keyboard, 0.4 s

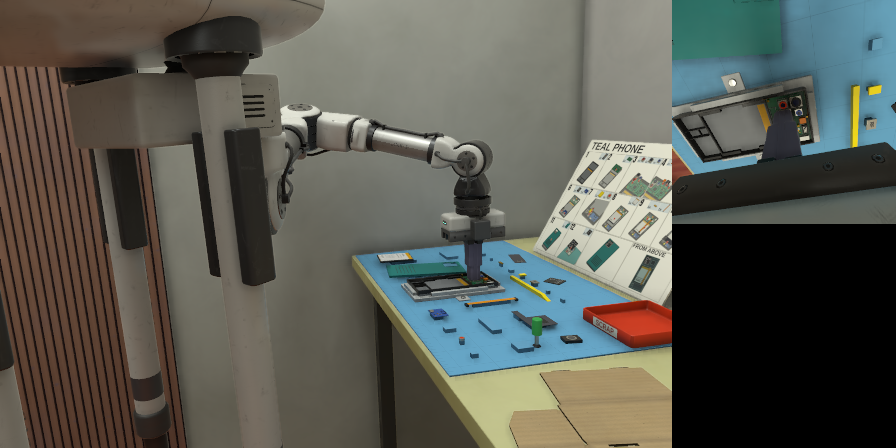R 250 319 993, 1 100 0, 99 -1 16, 0. Base. Camera 346, -1 20 98, 100 6 0

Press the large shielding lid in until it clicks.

> r11
